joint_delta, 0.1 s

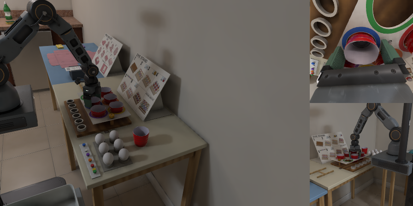R joints -7 39 114 0 26 53, 466 52 85, 0 0 -100, 71 71 0, 91. Torso joints 594. Base. Camera 220 -1051 705, 44 75 -49, 88 -48 6

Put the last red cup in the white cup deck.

R500491502500506500500 B500500500
